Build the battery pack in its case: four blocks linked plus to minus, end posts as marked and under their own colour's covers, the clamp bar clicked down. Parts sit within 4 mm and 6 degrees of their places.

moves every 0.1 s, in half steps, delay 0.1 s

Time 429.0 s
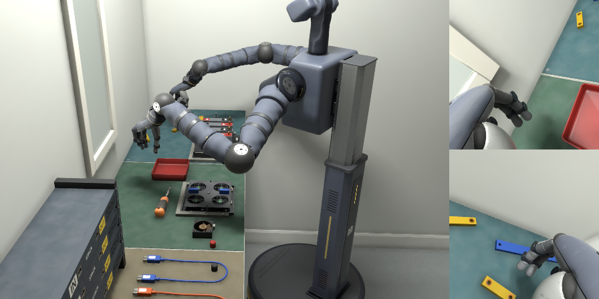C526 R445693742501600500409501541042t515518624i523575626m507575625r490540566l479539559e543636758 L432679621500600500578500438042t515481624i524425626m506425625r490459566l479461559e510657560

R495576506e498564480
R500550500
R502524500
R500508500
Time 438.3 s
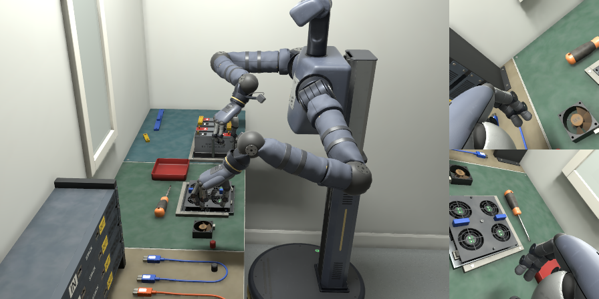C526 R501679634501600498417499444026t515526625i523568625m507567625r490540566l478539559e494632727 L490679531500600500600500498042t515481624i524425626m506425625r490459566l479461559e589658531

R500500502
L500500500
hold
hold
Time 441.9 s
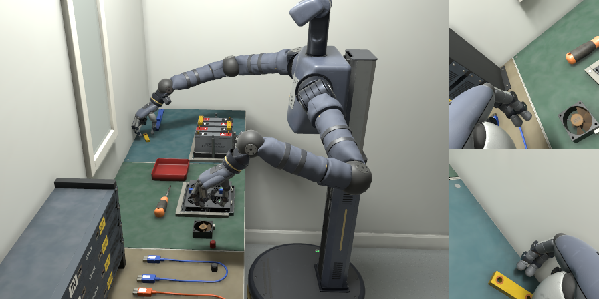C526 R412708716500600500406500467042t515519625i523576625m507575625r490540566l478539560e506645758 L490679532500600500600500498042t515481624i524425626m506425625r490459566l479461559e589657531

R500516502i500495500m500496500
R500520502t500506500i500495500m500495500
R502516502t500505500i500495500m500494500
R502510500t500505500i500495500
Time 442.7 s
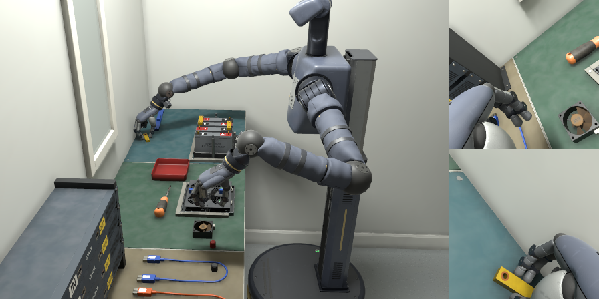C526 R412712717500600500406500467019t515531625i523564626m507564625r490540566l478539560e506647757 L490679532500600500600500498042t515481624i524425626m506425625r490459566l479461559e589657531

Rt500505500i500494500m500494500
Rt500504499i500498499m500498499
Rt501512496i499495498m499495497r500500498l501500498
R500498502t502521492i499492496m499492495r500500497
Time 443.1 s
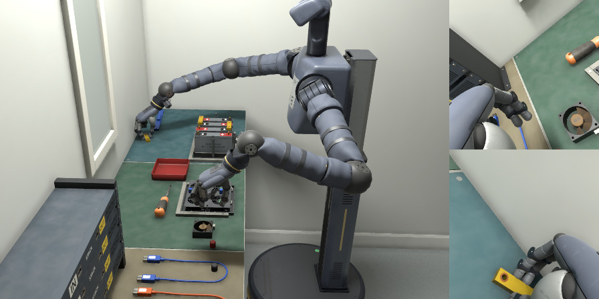C526 R412712717500600500406500467014t515532625i524561625m507561626r490540565l478539559e506647757 L490679532500600500600500498042t515481624i524425626m506425625r490459566l479461559e589657531

R500482502t502522491i498490496m499490495l501500497
R502460498i498489497m499489496r500500497
R509436495500502500500i498489497r500500497l501500498
R521422488500504500500t502520493l500500498e509458529
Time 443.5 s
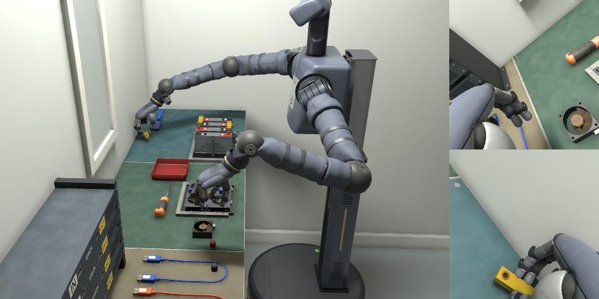C526 R412704716500600500405500467013t515534624i523562626m506561625r491540562l479539556e506643759 L490679532500600500600500498042t515481624i524425626m506425625r490459566l479461559e589657531

R543426476498508500500i499488496m500489495r500500497l500500498e518454540
R564442466498510500500
R578458460500512498500r499501497l500501498
R585472454500514498500
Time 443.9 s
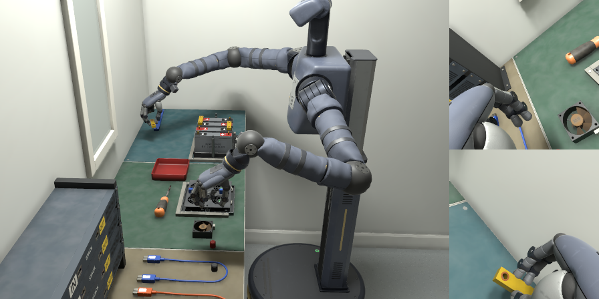C526 R425691710500600500403500475013t515533624i524561625m506561625r490540559l479540554e510635768 L490679532500600500600500498042t515481624i524425626m506425625r490459566l479461559e589657530

R585480452500516500500
R587482450500516500500t502521492i498490496r500501498l500501498
R587480452500516498500e503486506
R587480452498514498500e496486496
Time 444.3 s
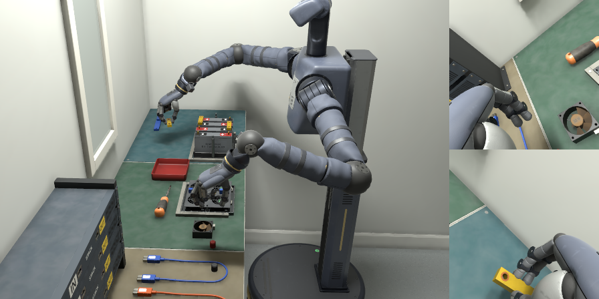C526 R442687700499600500401499485013t515533624i524561625m507561625r490541557l478541552e513634771 L490679532500600500600500498042t515481624i524425626m506425625r490459566l479461559e589657530

R587480450500514498500r500502499l500501499e491492489
R585482450500514498500e486494482
R581484454500514498500e482496478
R572488459500514498500e479496472
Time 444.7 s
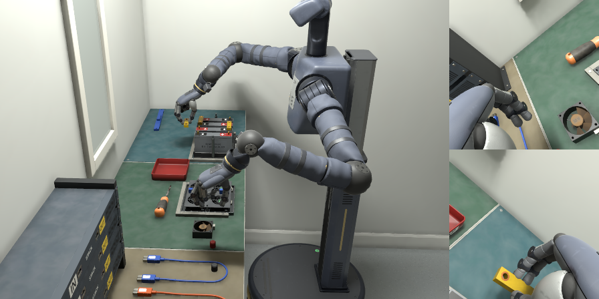C526 R461682690499600499400499496013t515533624i524561625m507561625r490543555l478542551e511632770 L490679532500600500600500498042t515481624i524425626m506425625r490459566l479461559e589657530

R553502469500510498500e482502476
R532512481e489508485
R515510493e496504496
hold
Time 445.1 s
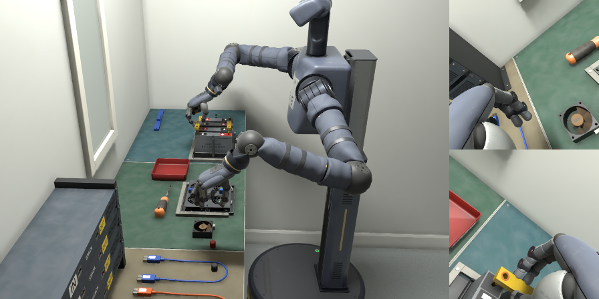C526 R471683684499600499400499502013t515533624i524561625m507561625r490543555l478542551e508632765 L490679532500600500600500498042t515481624i524425626m506425625r490459566l479461559e589657531

R500500500
hold
hold
hold
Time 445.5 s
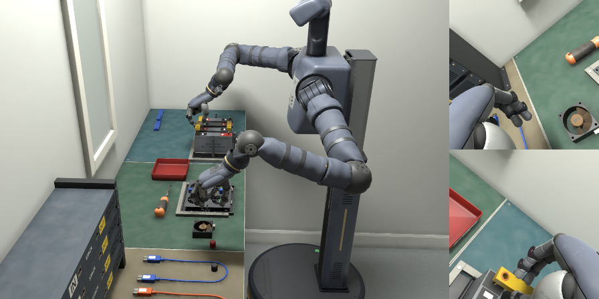C526 R471683684500600500400500502013t515533624i524561625m507561625r490543555l478542551e508632765 L490679532500600500600500498042t515481624i524425626m506425625r490459566l479461559e589657531

R500508500
R502514500500502502500
R502516500
R500516500502500502500
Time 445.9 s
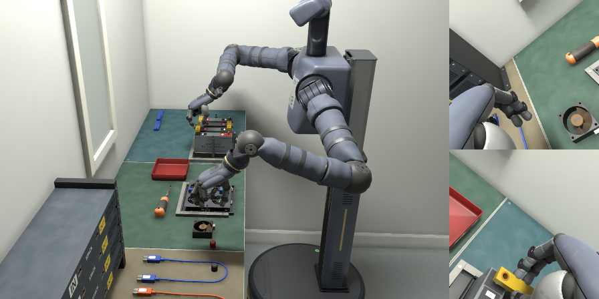C526 R472685684499600499400499503013t515533624i524561625m507561625r490543555l478542551e508633765 L490679532500600500600500498042t515481624i524425626m506425625r490459566l479461559e589657531

R500516500
R500514500
R502510500
hold
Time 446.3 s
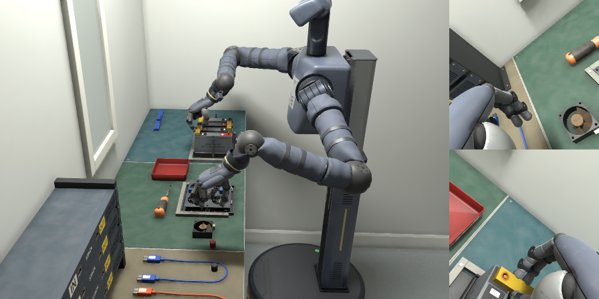C526 R472688684498600500400498503013t515533624i524561625m506561625r490543555l478542551e508635764 L490679532500600500600500498042t515481624i524425626m506425625r490459566l479461559e589657531

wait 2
Rt501511497i499495499m500495498
Rt501500500i500500501m500499500
Rt500498500i500501500m500501500
Rt500497500i500502500m500503500
Rt500497500i500504499m500504500
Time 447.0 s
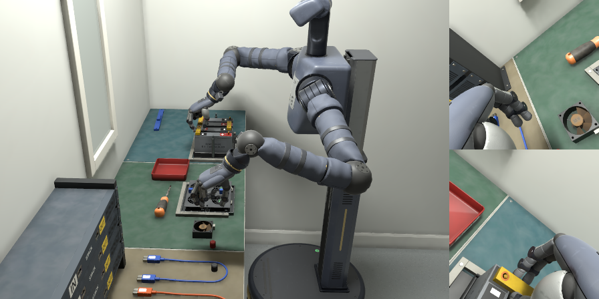C526 R472688684498600500400498503016t515531624i524562626m507562625r490543555l478542551e508635764 L490679532500600500600500498042t515481624i524425626m506425625r490459566l479461559e589657531

Rt500496500i500505500m500506500r500499502l500499501
Rr500496504l501497503
Rm500502500r500499505l500498504
Rr500499503l501499506
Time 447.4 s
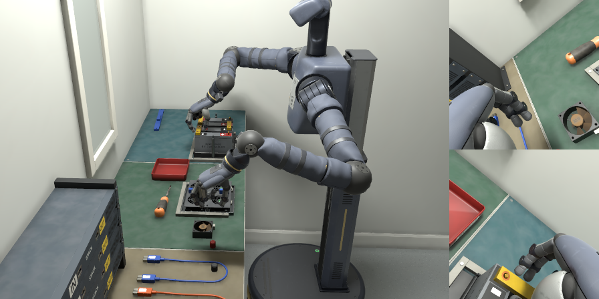C526 R472689684498600500400498503026t515527624i524567626m507568625r490541559l478540553e508635764 L490679532500600500600500498042t515481624i524425626m506425625r490459566l479461559e589657531

Rr500500506l501500505
R498490502 L500508498
R495474506r500499505l500500502 L502526496
R484464517r500500502 L503550492500502500500
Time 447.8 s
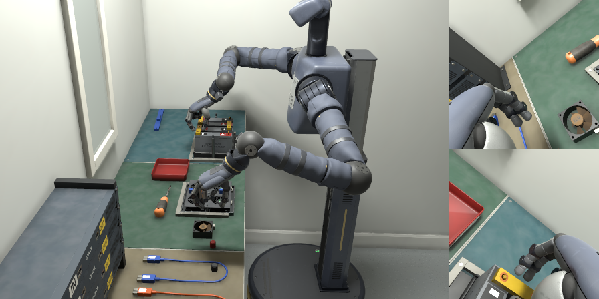C526 R471687685498600500400498503026t515527624i524567626m507567625r490540564l479539558e508635764 L490680531500600500600500498042t515481624i524425626m506425625r490459566l479461559e589657531

R469462533l500500501 L503570488
R453470550 L503582490
R441484565e529486535 L503584494
R435494572e530486537 L502570496500502500500
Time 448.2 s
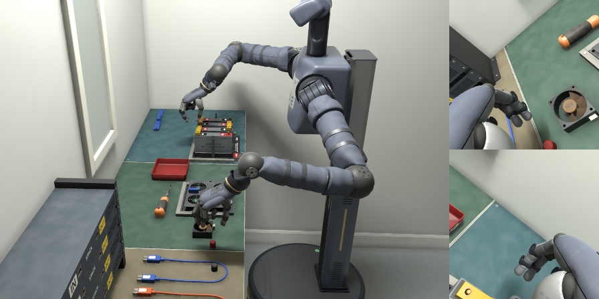C526 R463680693498600500400498503026t515527624i524567626m507567625r490540566l479539559e511631769 L491696529500600500600500497042t515481624i524425626m506425625r490459566l479461559e592662533

R433498572 L502550498
R433496570500500500500 L500530498e506504505
R435494570 Le504496500
R437496570500500500500 L500502500
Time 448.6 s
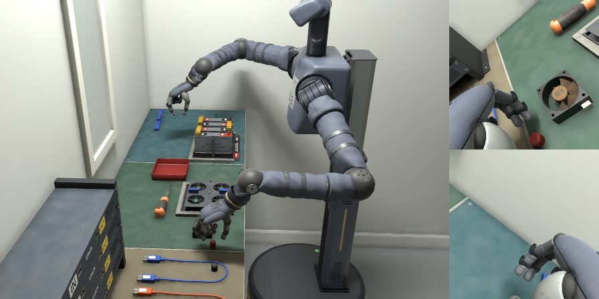C526 R448679709499600500400499503026t515527624i524567626m507567625r490540566l479539559e517629776 L491706529500600500600500496042t515481624i524425626m506425625r490459566l479461559e593665535

R439498564
R450498553500500500500
R466498537
R480498522500500500500
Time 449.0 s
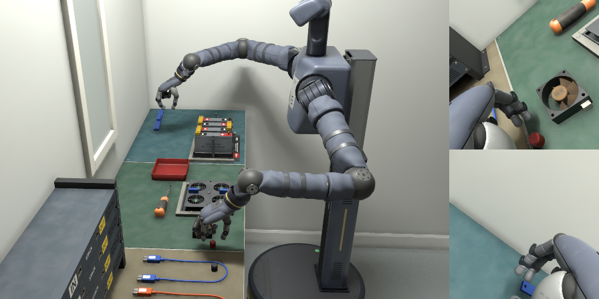C526 R436679722500600500400500502026t515527624i524567626m507567625r490540566l479539559e519629778 L491706529500600500600500496042t515481624i524425626m506425625r490459566l479461559e593665535

hold
hold
hold
R500500500
L500506500t500496500i500505500m500504500
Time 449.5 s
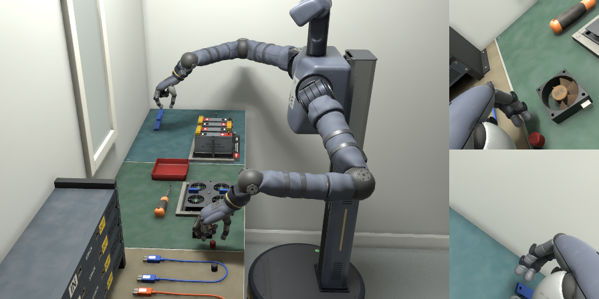C526 R435679723500600500400500502026t515527624i524567626m507567625r490540566l479539559e519629778 L491706529500600500600500496042t515481624i524425626m506425625r490459566l479461559e593665535

L500516500
L498524500t500496500i500506500m500504500
L496526498500500502500t500496500i500506500m500504500
L498520498i500506500m500504500
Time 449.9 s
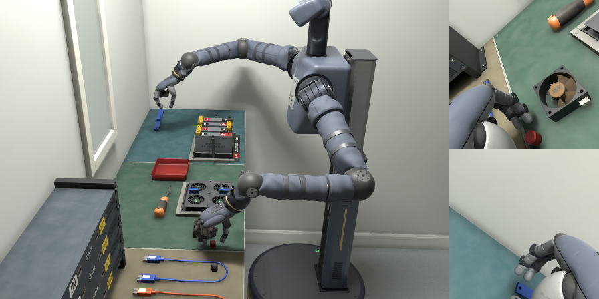C526 R435679723500600500400500502026t515527624i524567626m507567625r490540566l479539559e519629778 L491709529500600500600500496034t515478624i524430626m506429625r490459566l479461559e593665535

L500508500t500496500i500506500m500504500
Lt500496500i500506500m500504500
Lt500496500i500506500m500504500
Lt500496500i500506500m500504500
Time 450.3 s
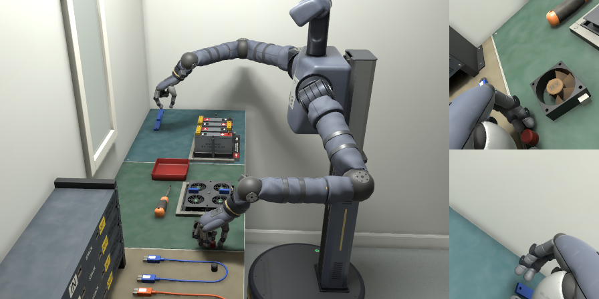C526 R435679723500600500400500502026t515527624i524567626m507567625r490540566l479539559e519629778 L490712529500600500600500496023t515473624i524438626m506434625r490459566l479461559e593666536

Lt500496500i500506500m500504500
Lt500496500i500506499m500504500
Lt500496500i500506499m500504500
Lt500501500i500501499m500504500
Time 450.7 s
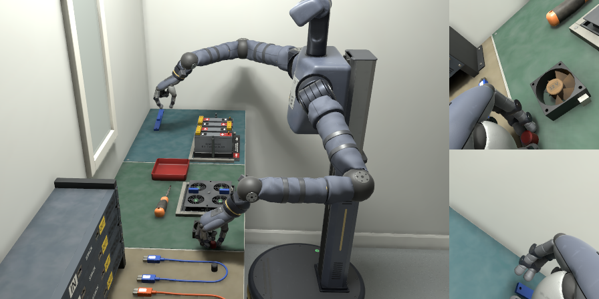C526 R435679723500600500400500502026t515527624i524567626m507567625r490540566l479539559e519629778 L490712529500600500600500496014t515470624i524444626m506438625r490459566l479461559e593666536

Lt500501500i499500500m500504500
Lm500505500
Lt500494499i499502500m500500499e497512506
Lt501489498i499504499m500501499r500500498l500500498e494536520
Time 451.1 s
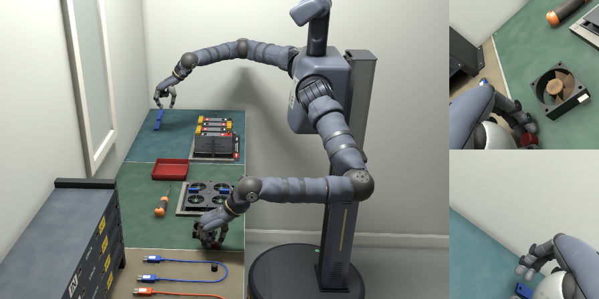C526 R435679723500600500400500502026t515527624i524567626m507567625r490540566l479539559e519629778 L490712529500600500600500496013t515471625i524445626m506443626r490459566l479461559e593667536

Lt501486496i499505498m500502498r500500497e489554531
Lt501491497i499504498l501500497e484560537
Lt501492498i499506498m500504498r500500497e480558538
Lm500505498r500500497l501499498e481546532
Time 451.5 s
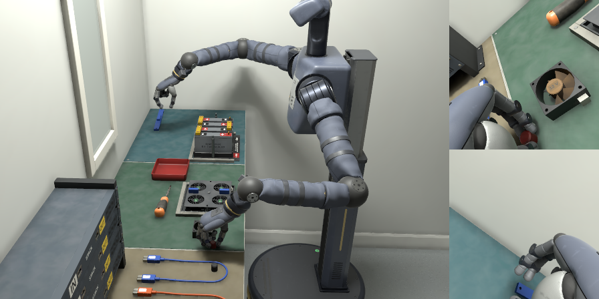C526 R435679723500600500400500502026t515527624i524567626m507567625r490540566l479539559e519629778 L490712529500600500600500496010t515467624i524445626m506441625r490459564l479461557e591676542

Ll500500498
Lt501491498m500504499r500500497l500500498
hold
Li499504499r500499497l500499498
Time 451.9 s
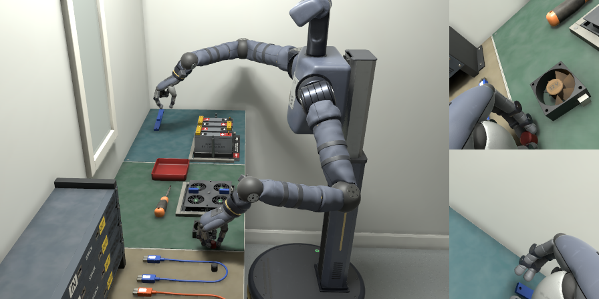C526 R435679723500600500400500502026t515527624i524567626m507567625r490540566l479539559e519629778 L490712529500600500600500496010t515468624i524446625m507442625r490460561l479460555e589682546

hold
L500492500
L500474500i499505498r500499498l500499498
L501450506500502500500
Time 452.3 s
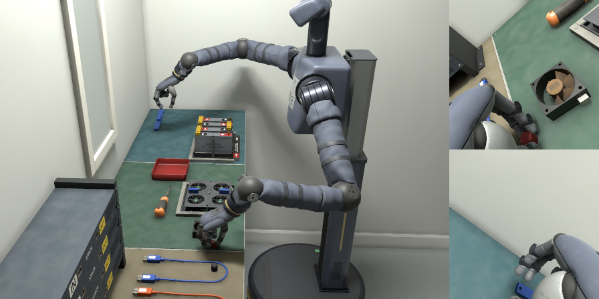C526 R434679723500600500400500502026t515527624i524567626m507567625r490540566l479539559e519629778 L490711529500600500600500496010t515468624i524445626m507442625r490459558l478459553e588682546

L502428520500506500500
L504424543500512500500
L507442573500522500500
L509464593500528500500
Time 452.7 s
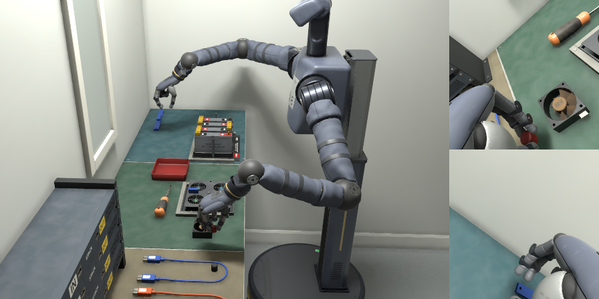C526 R435679723500600500400500502026t515527624i524567626m507567625r490540566l479539559e519629778 L491696535499600500599501489010t515468625i524446626m507442625r490458557l478458551e587678542

L508478603502532500500
L509486607502534498500t502489497i499506498m499505498r500499499
L509488607500532498500t502488497
L507490607500532500500m499506497
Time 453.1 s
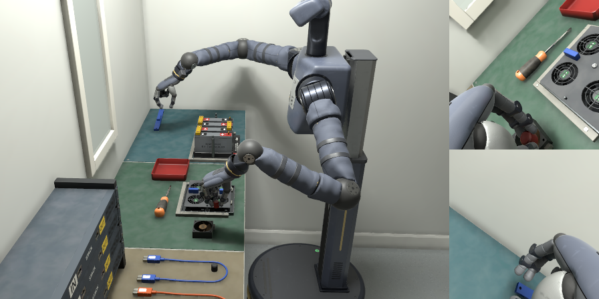C526 R435679723500600500400500502026t515527624i524567626m507567625r490540566l479539559e519629778 L493691556500600500595500468010t515468624i524446626m506442625r490458556l478458551e586677541

L509490607502534500500
L509488607502534500500i498507497
L508488605502532500500e455490491
L508488605502532500500e444490492
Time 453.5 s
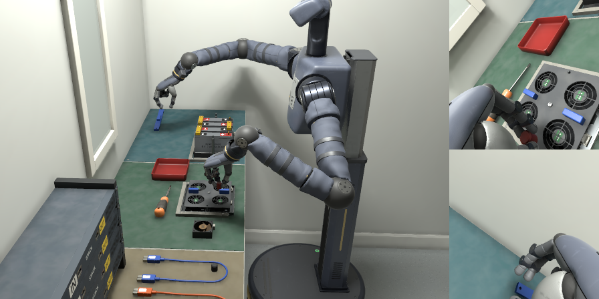C526 R435679723500600500400500502026t515527624i524567626m507567625r490540566l479539559e519629778 L495689582500600499582500443009t515468625i524446625m506442625r490457556l478458551e577674538

L507488607502532500500e434492495
L507488607502532500500e421500506
L507488609502532500500e413514522
L507488609502532500500e405528541
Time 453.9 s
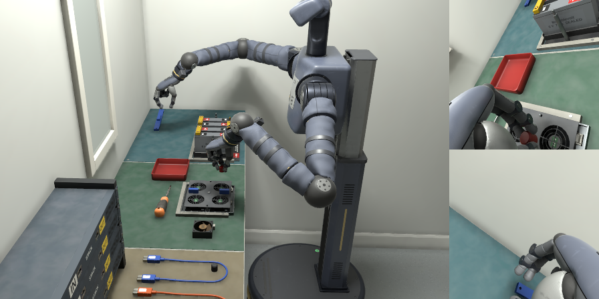C526 R435679723500600500400500502026t515527624i524567626m507567625r490540566l479539559e519629778 L497687603500600499568499426009t515468625i524446625m506443625r490457556l478458551e565673538

L507488609502534500500e402534557
L507488607502534500500e403534569
L509488607502532500500t502489497i498505498m500504498
L509488607502532500500t501492498i498504499m501503499
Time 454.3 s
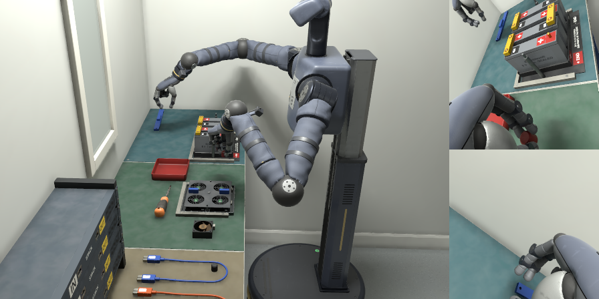C526 R435679723500600500400500502026t515527624i524567626m507567625r490540566l479539559e519629778 L498684627500600500547500412009t515468625i524446625m506443625r490457556l478458551e543679549

L509488607502532500500
L509488607500532500500i499505498
L509488607500532500500t501490497i499506497m500504498
L508488605502532500500t501489497m499505498e444500599
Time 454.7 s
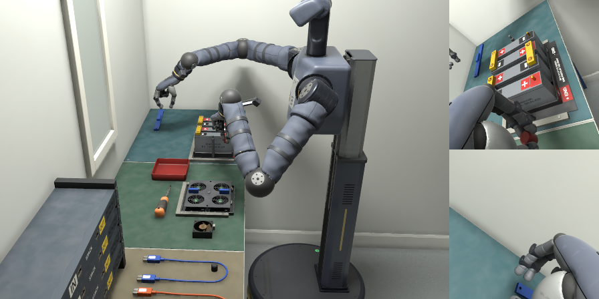C526 R435679723500600500400500502026t515527624i524567626m507567625r490540566l479539559e519629778 L501682651500600500523500403010t515468625i524445626m507442625r490457556l478458551e524682569

L508492599502530502500t502488496i498507497
L510498585502526502500i498507498
L506510559502518500500m500506498
L503516530502510500500t501491498i499506498m500505498
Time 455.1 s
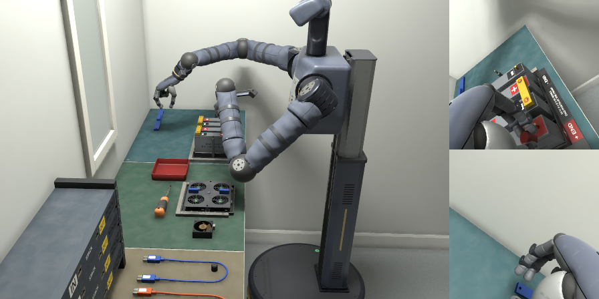C526 R434679724500600500400500502026t515527624i524567626m507567625r490540566l479539559e519629778 L502680673499600499500500400009t515467624i524446625m506442625r490457556l478458551e513681589

L501510510t501492498
Lt501492498m500504498
Li498505498
hold
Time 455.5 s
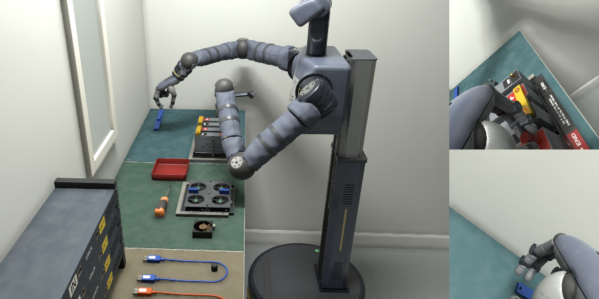C526 R435679723500600500400500502026t515527624i524567626m507567625r490540566l479539559e519629778 L503682677499600500496500400009t515468625i524446625m506442625r490457556l478458551e513682592

hold
L500502498502500500500
L502502498506500503500
L502502500506500503500
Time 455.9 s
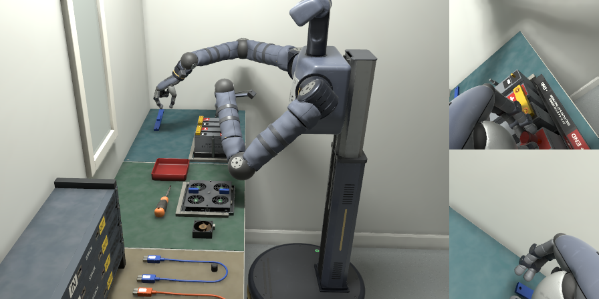C526 R434679723500600500400500502026t515527624i524567626m507567625r490540566l479539559e519629778 L503683677499600501496501400009t515468625i523446625m506442625r490457556l478458551e514683591

L502502500504500500500
L502508500
L502514500502500500500
L500516500
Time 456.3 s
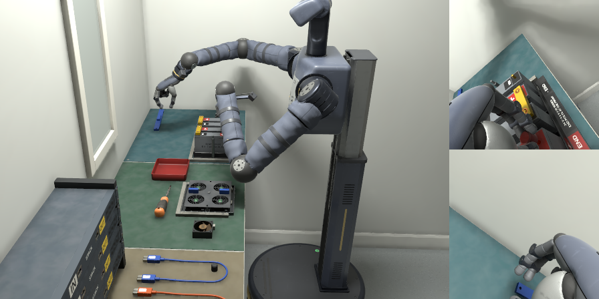C526 R435679723500600500400500502026t515527624i524567626m507567625r490540566l479539559e519629778 L503684677498600504496504400009t515468625i523446625m506442625r490457556l478458551e516684590

L500516500
L500514500
L500512500
hold
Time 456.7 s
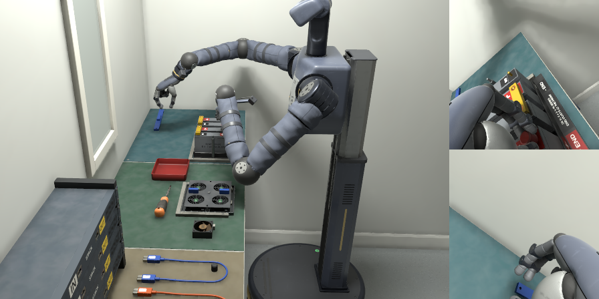C526 R435679723500600500400500502026t515527624i524567626m507567625r490540566l479539559e519629778 L503687677498600505496505400009t515468625i523446625m506442625r490457556l478458551e517685589

hold
Lt501492498i499504499m500503499
Lt500497499i500502499m500501499
Lt500501500i500499500m500499500
Lt500502500i500498500m500498500
Lt500503500i500497500m500497500
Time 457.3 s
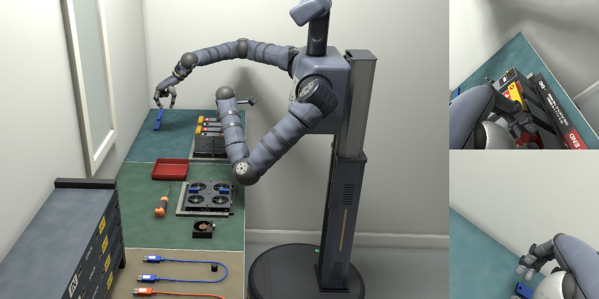C526 R435679723500600500400500502026t515527624i524567626m507567625r490540566l479539559e519629778 L503688677498600505496505400012t515469625i524444626m506441625r490457556l478458551e518686589

Lt500504500i500496500m500496500
Lt500509500i500486500m500490500r500500503l500500502
Lt500512500i500482500m500486500r500501504l500501503
Lt500508500r500502507l501503504
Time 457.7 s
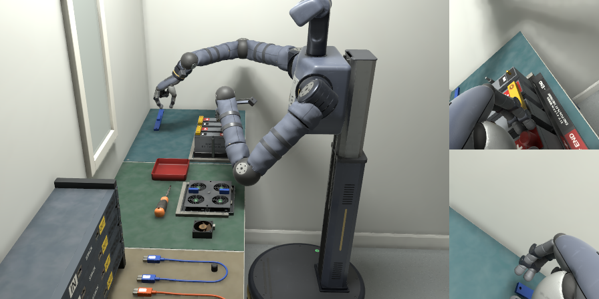C526 R435679723500600500400500502026t515527624i524567626m507567625r490540566l479539559e519629778 L503688677498600505496505400032t515478625i524432626m506431625r490458558l478459553e518686589

Li500493500l501502505
Lr500500504l500500503
Lr500500502l500500503
L500498498r500500502
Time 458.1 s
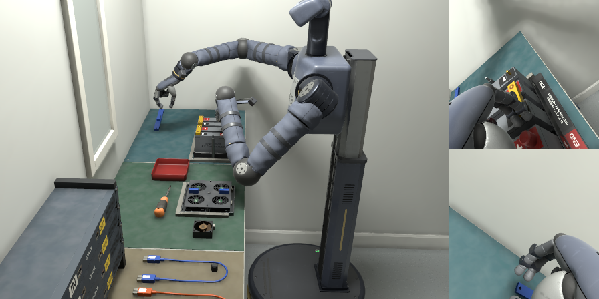C526 R435679723500600500400500502026t515527624i524567626m507567625r490540566l479539559e519629778 L503688677498600505496505400042t515482625i524425626m506425625r490459564l478460557e518686589

L501484494
L499468486500498500500r500500502l501500501
L498466462500492500500r500501501
L495474431498488500500l500500501
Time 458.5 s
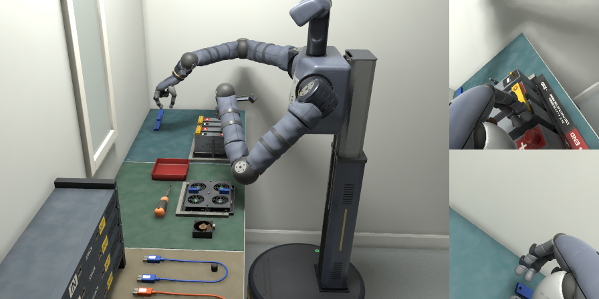C526 R434679724500600500400500502026t515527624i524567626m507567625r490540566l479539559e519629778 L503683675498600505497505400042t515482625i524425626m506425625r490459566l479461559e516684588

L495486409498484500500e527498428
L494494397500482500500e545500416
L495498393498482500500e553496409
L494500395498482500500
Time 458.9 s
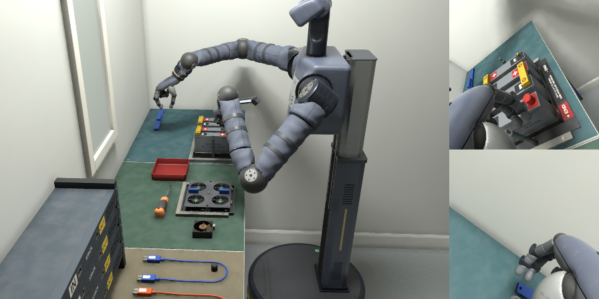C526 R435679723500600500400500502026t515527624i524567626m507567625r490540566l479539559e519629778 L501680651497600504512504401042t515482625i524425626m506425625r490460566l478461559e525683568

L494502397498482498500
L494500395498482498500
L492500395498482500500
L492500395498482500500e582470428
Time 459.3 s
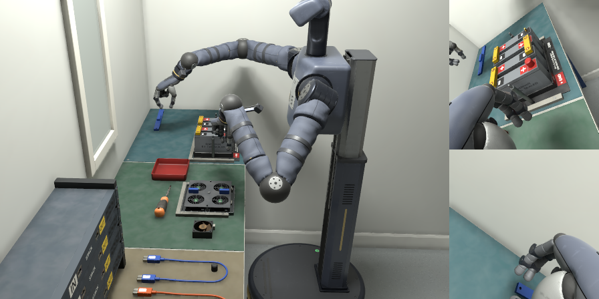C526 R434679723500600500400500502026t515527624i524567626m507567625r490540566l479539559e519629778 L500681628497600503526503403042t515482625i524425626m506425625r490460566l478461559e542677548

L494500395498482498500e585466436
L494500395498482498500e586462444
L492500395498482500500e583464456
L492502395498482500500e577476470
